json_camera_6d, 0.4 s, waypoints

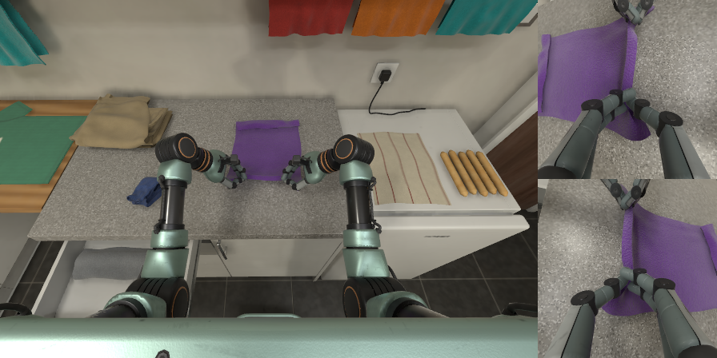R 57 -5 738, -59 25 77, -1 -95 30, 0, tips 0 -8 146, 12 -2 145, -12 7 147. L -87 -9 740, 52 24 82, -1 96 -28, 0, tips 0 6 146, 12 3 145, -12 -7 147. Base. Head 0 56. Camera 829, 0 -56 -83
{"right": {"position": [0.057, -0.005, 0.738], "rotation": [-0.805, -0.170, -0.568, -0.010, -0.954, 0.300], "gripper": 0.000, "thumb": [0.000, -0.008, 0.146], "index": [0.012, -0.002, 0.145], "middle": [-0.012, 0.007, 0.147]}, "left": {"position": [-0.087, -0.009, 0.740], "rotation": [0.852, -0.142, -0.504, -0.006, 0.960, -0.280], "gripper": 0.000, "thumb": [0.000, 0.006, 0.146], "index": [0.012, 0.003, 0.145], "middle": [-0.012, -0.007, 0.147]}, "base": [0.000, 0.000, 0.000], "head": [0.000, 0.980]}

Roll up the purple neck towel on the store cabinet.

{"right": {"position": [0.057, -0.010, 0.709], "rotation": [-0.784, -0.150, -0.602, -0.015, -0.966, 0.260], "gripper": 0.000, "thumb": [0.000, 0.010, 0.137], "index": [0.012, -0.011, 0.140], "middle": [-0.012, -0.007, 0.141]}, "left": {"position": [-0.087, -0.013, 0.710], "rotation": [0.835, -0.129, -0.534, -0.003, 0.971, -0.240], "gripper": 0.000, "thumb": [0.000, -0.011, 0.136], "index": [0.012, 0.012, 0.141], "middle": [-0.012, 0.007, 0.141]}, "base": [0.000, 0.000, 0.000], "head": [0.000, 0.979]}
